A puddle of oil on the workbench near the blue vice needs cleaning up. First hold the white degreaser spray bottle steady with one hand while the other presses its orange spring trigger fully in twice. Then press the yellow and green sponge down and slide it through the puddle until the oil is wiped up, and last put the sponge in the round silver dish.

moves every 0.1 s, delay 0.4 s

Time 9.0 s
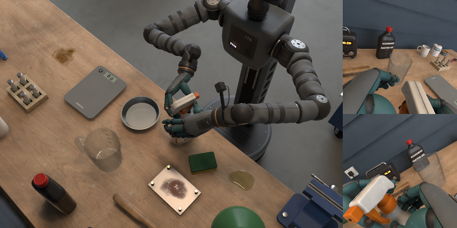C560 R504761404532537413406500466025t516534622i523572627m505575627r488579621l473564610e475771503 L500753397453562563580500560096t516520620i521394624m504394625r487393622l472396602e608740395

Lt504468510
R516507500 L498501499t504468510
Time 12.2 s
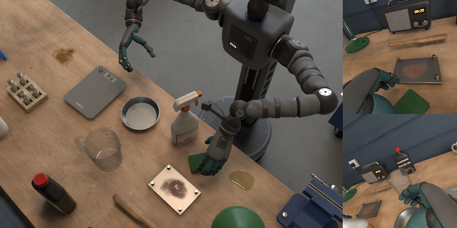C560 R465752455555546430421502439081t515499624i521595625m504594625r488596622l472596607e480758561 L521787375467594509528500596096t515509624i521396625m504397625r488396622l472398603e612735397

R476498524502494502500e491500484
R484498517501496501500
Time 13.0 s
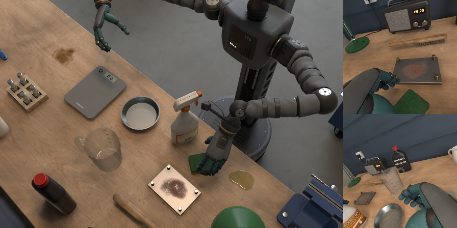C560 R443750477565550442433502426081t515499624i521595625m504594625r488595622l472596607e477758555 L521787375467594509528500596096t515509624i521396625m504397625r488396622l472398603e612735397

L502500500
R503500499 L503500500
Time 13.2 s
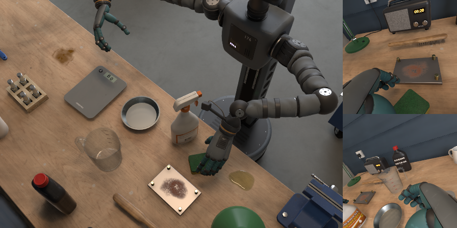C560 R443750477565550443433502425081t515499624i521595625m504594625r488595622l472596607e477758555 L521787375467594509528500596096t515509624i521396625m504397625r488396622l472398603e612735397

hold
hold
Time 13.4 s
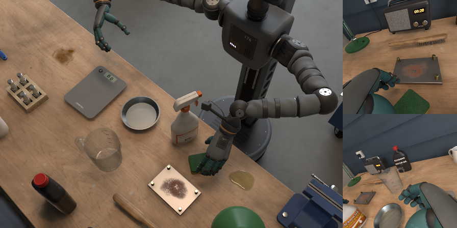C560 R443750477565550443433502426081t515499624i521595625m504594625r488595622l472596607e477758555 L521787375467594509528500596096t515509624i521396625m504397625r488396622l472398603e612735397

R502499500
hold
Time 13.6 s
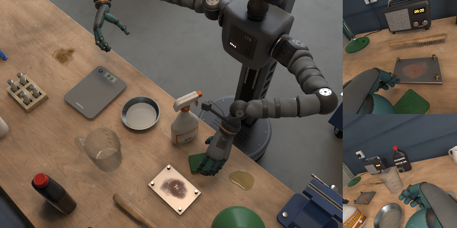C560 R443750477565550443433502426081t515499624i521595625m504594625r488595622l472596607e477758554 L521787375467594509528500596096t515509624i521396625m504397625r488396622l472398603e612735397

L501502500i500501500m500501500r500501500
L502509500
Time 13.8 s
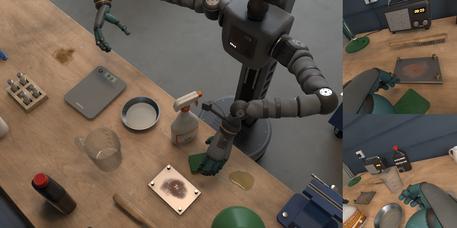C560 R444750477565550443433502426081t515499624i521595625m504594625r488595622l472596607e477758555 L521787375467594509528500596096t515509624i521396625m504397625r488396622l472398603e612735397

L502517500
L502522500
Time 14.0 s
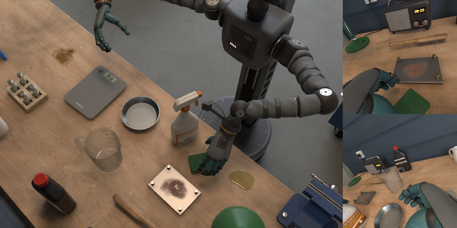C560 R444750476565550443433502426081t515499624i521595625m504594625r488595622l472596607e477758555 L521787375467594509528500596096t515509624i521396625m504397625r488396622l472398603e612735397

L502522501t500496500i500504500m500504500r500504500l500501501
L502518501t500492502i500506501m500502500l500503502
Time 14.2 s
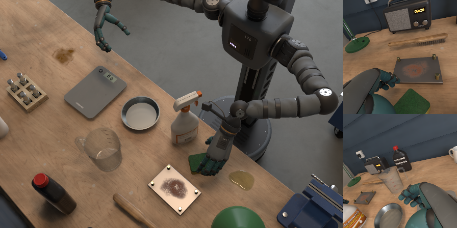C560 R444750476565550443433502426081t515499624i521595625m504594625r488595622l472596607e477758555 L521788375467594509528500596096t515509624i521397625m504397625r488397622l472398603e612735397

L502513501t500499500i500502500r500501500l500499499
Lt500494501i500504501m500502500r500501500l500502501
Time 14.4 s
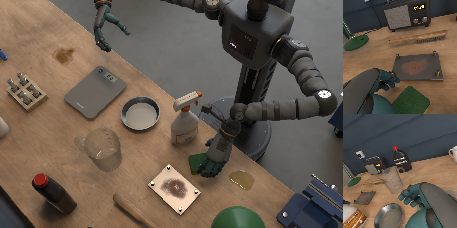C560 R444750476565550443433502426081t515499624i521595625m504594625r488595622l472596607e477758555 L521792374467594509528500596096t515509624i521397625m504397625r488397622l472398603e612736396

L501501500t500484501i500509501m500505500l500502501
Lt500501500i500501500m500501500
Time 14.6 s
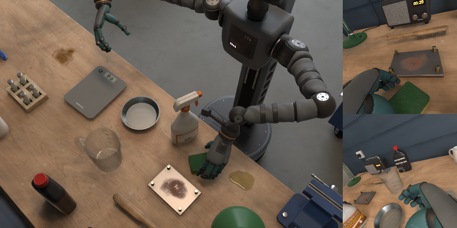C560 R444750476565550443433502426081t515499624i521595625m504594625r488595622l472596607e477758555 L521796375467594509528500596095t515508624i521398625m504398625r488398622l472398603e611739395

Lt500493500i500504500m500503500r500507500l500505502
Lt500505498i500500499m500504500r500504500l500504502
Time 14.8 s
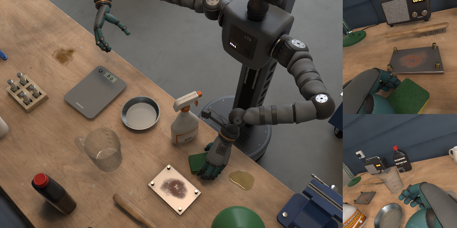C560 R444750476565550443433502426081t515499624i521595625m504594625r488595622l472596607e477758555 L521799375467594509528500596088t515504625i521402626m504400625r488400622l472399604e611740395

Lt500496498i500507499m500510500r500508500l500507503
Lt500495499i500510500m500512500r500511500l500509501
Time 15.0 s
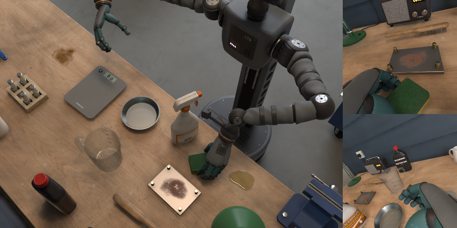C560 R444750476565550443433502426081t515499624i521595625m504594625r488595622l472596607e477758555 L521799375467594509528500596076t515496626i521407626m504403625r488401622l472402606e611740395

Lt500490500i500512500m500512500r500512500l500512501
Lt500488500i500511500m500511500r500512500l500504500
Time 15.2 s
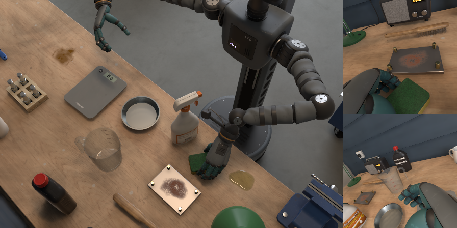C560 R444750476565550443433502426081t515499624i521595625m504594625r488595622l472596607e477758555 L521799375467594509528500596080t515499626i521406626m504403625r488402622l472404606e611740395

Lt500487500i500506500m500502500r500504500l500501500
Lt502470496i499515499m500506499r500504500l500501500
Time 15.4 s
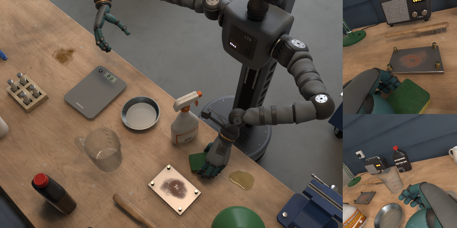C560 R444750476565550443433502426081t515499624i521595625m504594625r488595622l472596607e477758555 L521799375467594509528500596073t515497624i521410625m504409625r488408622l472409609e611740395

Lt504456488i499524496m500511497r500503500l500505500
Lt504457486i499526495m500514497r500505500l500506500
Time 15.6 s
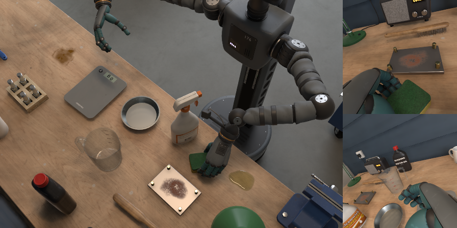C560 R444750476565550443433502426081t515499624i521595625m504594625r488595622l472596607e477758555 L521799375467594509528500596062t515494624i521415626m504417625r488416622l473418609e611740395

Lt503469489i500522495m500515498r500509500l500509500
Lt502484495i500516497r500511500l500510500
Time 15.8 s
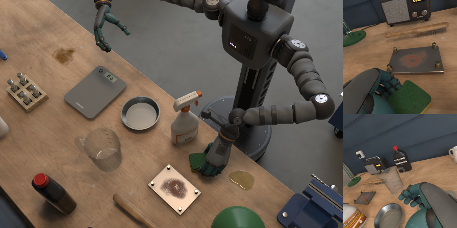C560 R444750476565550443433502426081t515499624i521595625m504594625r488595622l472596607e477758555 L521799375467594509528500596056t515489625i521417626m504419625r488420622l472417609e611740395

L502501500t501493499i500512498m500509499r500511500l500509500
Lt500498500i500508499m500507499r500509500l500507500
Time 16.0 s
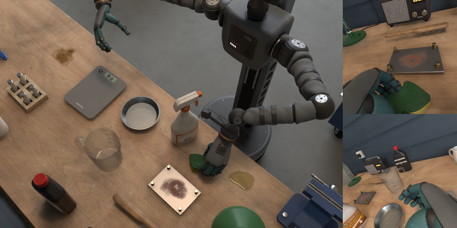C560 R444750477565550443433502426081t515499624i521595625m504594625r488595622l472596607e477758555 L521799375467594509528500596039t515476623i521423625m504421625r488421622l472419609e611740395

Lt500499500i500507499m500505500r500508499l500505500
Lt500497500i500506500
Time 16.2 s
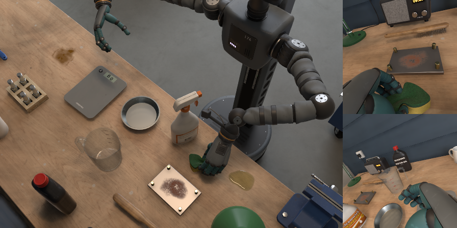C560 R444750477565550443433502426081t515499624i521595625m504594625r488595622l472596607e477758555 L521799375467594509528500596022t516465621i521429625m504427625r488425622l472426609e611740395

Lt500496499i500505499m500503499
Lt500495499i500505499m500502499
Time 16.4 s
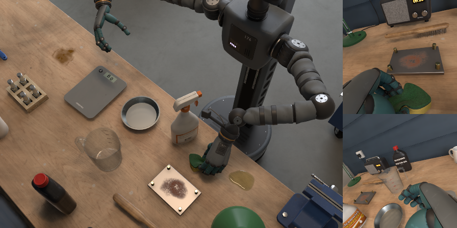C560 R444750476565550443433502426081t515499624i521595625m504594625r488595622l472596607e477758555 L521799375467594509528500596023t516468622i521430625m504429625r487429622l472430609e611740395

Lt500494499m500503499
Lt500493499i500505499
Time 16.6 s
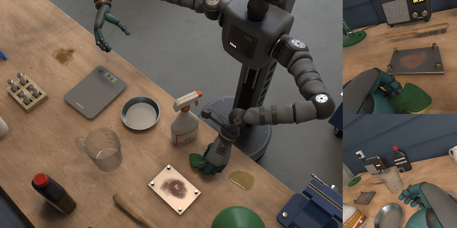C560 R444750476565550443433502426081t515499624i521595625m504594625r488595622l472596607e477758555 L521799374467594509528500596031t516476624i521429625m504430625r487433622l472434610e611740395

Lt500493499i500504499
L502498501500501499500t500493499
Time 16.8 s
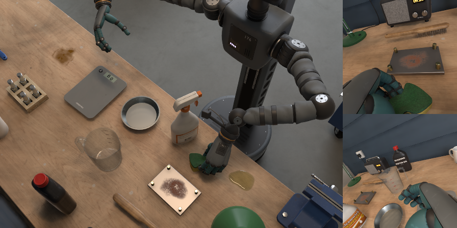C560 R444750476565550443433502426081t515499624i521595625m504594625r488595622l472596607e477758555 L521799374467594509528500596034t515479625i521429626m504431625r487433622l472435609e611740395

L503491500498504496500m500502500
L505486499497507494500
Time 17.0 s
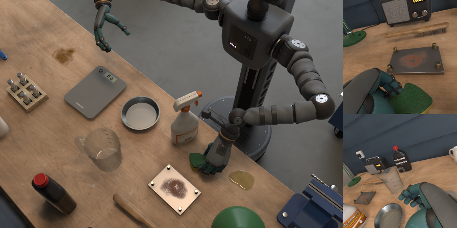C560 R444750476565550443433502426081t515499624i521595625m504594625r488595622l472596607e477758555 L521799375467594509528500596036t515481625i521429626m504431625r487434622l472435609e611740395

L509485498496510492500
L514489497495512491500t500492499e505492503
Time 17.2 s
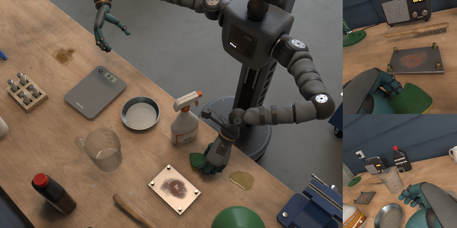C560 R444750476565550443433502426081t515499624i521595625m504594625r488595622l472596607e477758555 L521799375467594509528500596038t515482625i521428626m504431625r487434622l472435609e611740395

L518496496495513490500e507494503
L519504497495514489500
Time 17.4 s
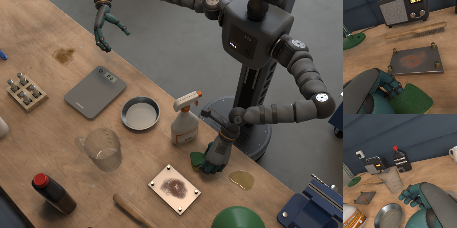C560 R444750476565550443433502426081t515499624i521595625m504594625r488595622l472596607e477758555 L522797375471595509532501595039t515483625i521428626m504431626r487434622l472435609e611739395

L517513497495513490500
L513518498495511492500
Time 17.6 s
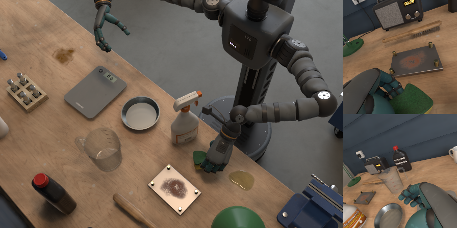C560 R444750477565550443433502426081t515499624i521595625m504594625r488595622l472596607e477758555 L524794374478597508540502592039t515483625i522428626m504430626r487434622l472435609e612737396

L509518499497508493500
L506514500498505495500
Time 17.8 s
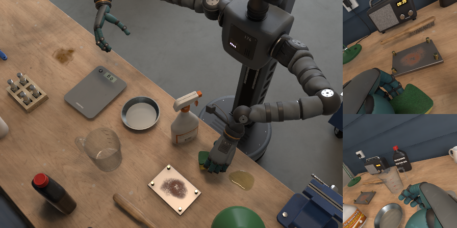C560 R444750477565550443433502426081t515499624i521595625m504594625r488595622l472596607e477758555 L529794373487599506549502587039t515484625i522428626m504430626r487434622l472435609e614736397

L504509501
L503506501
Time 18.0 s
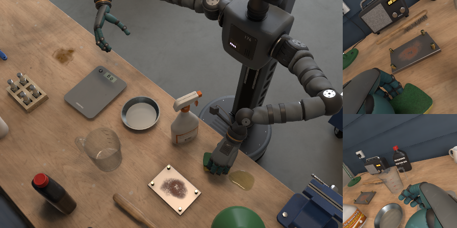C560 R444750476565550443433502426081t515499624i521595625m504594625r488595622l472596607e477758555 L532797372495600503557501582039t515484625i522428626m504430626r487434622l472435609e616737397

hold
hold
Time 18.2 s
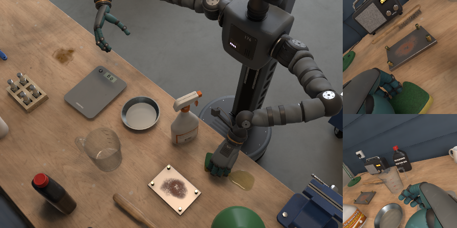C560 R444750476565550443433502426081t515499624i521595625m504594625r488595622l472596607e477758555 L533800372499600500562500579040t515484625i521427626m504430626r487434622l472435609e616738396

L510504494
L517504487
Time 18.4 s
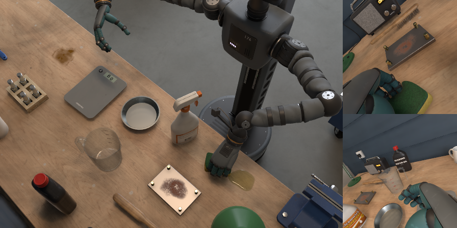C560 R444750477565550443433502426081t515499624i521595625m504594625r488595622l472596607e477758555 L534801372500600499563501578040t515484625i521427626m504430626r487434622l472435609e616738396

L522504482
L524503480
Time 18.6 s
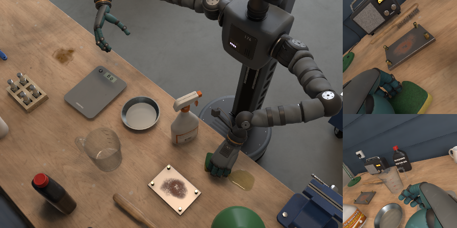C560 R444750477565550443433502426081t515499624i521595625m504594625r488595622l472596607e477758555 L534801372500600499562501578040t515484625i521427626m504430626r487434622l472435609e616738396

L523503480500500500500
L523503481e514512502
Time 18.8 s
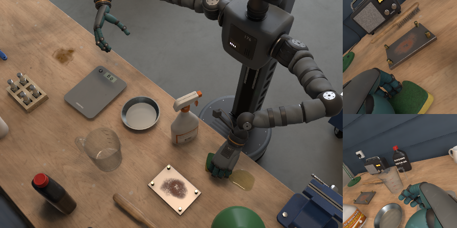C560 R444750477565550443433502426081t515499624i521595625m504594625r488595622l472596607e477758554 L535801370500600500563500578040t516484625i522427626m504430626r487435622l472435609e617739396

L523503481e513513502
L523503481e512509503
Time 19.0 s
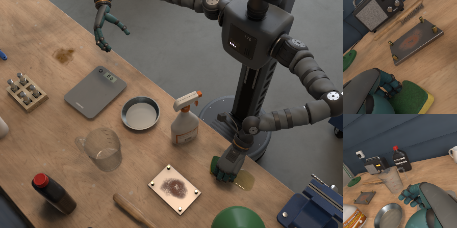C560 R444750477565550443433502426081t515499624i521595625m504594625r488595622l472596607e477758555 L538801367500600500563500578040t516484625i522427626m504430626r487435622l472435609e620740397

L523503481e509504503
L523503480
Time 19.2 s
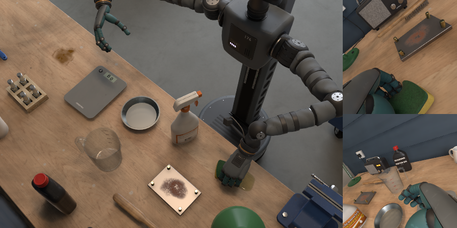C560 R444750476565550443433502426081t515499624i521595625m504594625r488595622l472596607e477758554 L543801363500600500563500578040t516484625i522427626m504430626r487435622l472435609e624742397

L523503481
L523503483
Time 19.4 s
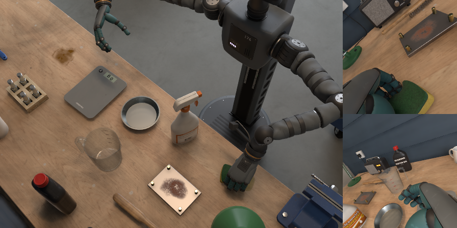C560 R444750476565550443433502426081t515499624i521595625m504594625r488595622l472596607e477758554 L548801358500600500563500578040t516484625i522427626m504430626r487435622l472435609e627744398

L526503489
L527503498
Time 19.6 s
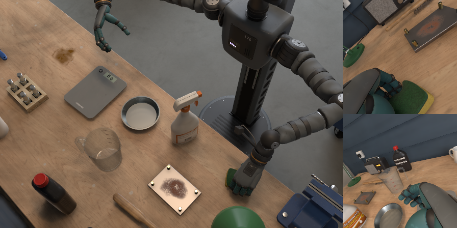C560 R444750477565550443433502426081t515499624i521595625m504594625r488595622l472596607e477758554 L552801354500600500563500578040t516484625i522427626m504430626r487435622l472435609e630745399

L521503513
L512503525
